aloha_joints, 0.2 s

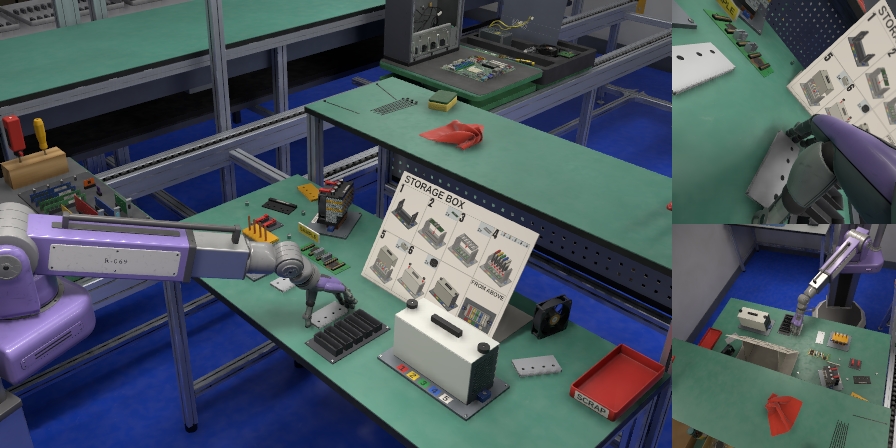R joints 40 75 101 15 -40 -37, 582 -399 11, -4 -13 -99, 97 -24 -1, 93, tips 15 -14 120, 22 107 118, 4 108 121, -13 109 117, -28 105 96. Torso joints 662. Base. Camera -650 -1228 1165, 72 47 -52, 55 -84 0
[0.700, 1.311, 0.101, 0.261, -0.701, -0.651, 1.00, 0.015, -0.014, 0.120, 0.022, 0.107, 0.118, 0.004, 0.108, 0.121, -0.013, 0.109, 0.117, -0.028, 0.105, 0.096, 0.662, 0.000, 0.000, 0.000]

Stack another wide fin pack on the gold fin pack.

[0.700, 1.307, 0.101, 0.262, -0.697, -0.653, 1.00, 0.015, -0.013, 0.120, 0.022, 0.107, 0.117, 0.004, 0.109, 0.121, -0.013, 0.109, 0.117, -0.029, 0.105, 0.095, 0.661, 0.000, 0.000, 0.000]
